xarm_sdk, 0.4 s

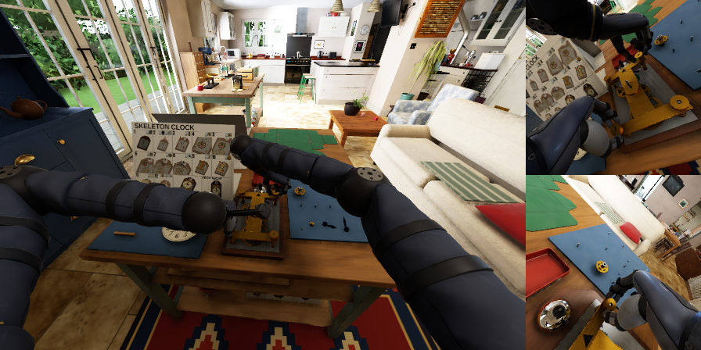R 610 -10 87, 0 0 -100, 21 -98 0, 20, tips 15 29 125, 24 64 126, 6 64 126, -10 41 66, -22 39 60. L 439 118 87, 0 0 -100, -99 -13 0, 18, tips 13 -30 124, 24 -63 125, 6 -63 125, -10 -43 55, -22 -42 51. Base. Camera 137 7 514, 80 5 -60, 6 -100 0
right.set_servo_cartesian([609.7, -9.7, 87.1, 179.8, -0.2, 12.3])
right.set_gripper_position(181)
right.move_thumb(15.0, 28.6, 124.9)
right.move_index(24.0, 64.0, 125.7)
right.move_middle(6.4, 64.2, 126.0)
right.move_ring(-10.3, 40.7, 65.6)
right.move_little(-21.7, 38.7, 59.7)
left.set_servo_cartesian([439.2, 117.5, 86.7, -179.8, 0.0, -82.4])
left.set_gripper_position(162)
left.move_thumb(13.5, -29.6, 123.9)
left.move_index(23.5, -63.4, 125.2)
left.move_middle(5.6, -62.5, 124.6)
left.move_ring(-10.0, -43.4, 55.4)
left.move_little(-22.1, -42.2, 50.8)
base.move(0.0, 0.0, 0.0)

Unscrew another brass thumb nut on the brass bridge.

right.set_servo_cartesian([610.2, -9.6, 87.3, 179.8, -0.1, 37.7])
right.set_gripper_position(14)
right.move_thumb(16.3, 49.2, 118.1)
right.move_index(22.8, 54.3, 122.8)
right.move_middle(5.4, 54.9, 121.9)
right.move_ring(-10.3, 40.6, 62.6)
right.move_little(-20.5, 38.7, 56.5)
left.set_servo_cartesian([439.4, 117.0, 86.7, -179.9, 0.3, -107.8])
left.set_gripper_position(239)
left.move_thumb(14.4, -25.8, 124.0)
left.move_index(23.9, -68.2, 125.2)
left.move_middle(5.6, -67.5, 124.8)
left.move_ring(-10.1, -43.7, 55.2)
left.move_little(-21.7, -42.2, 50.8)
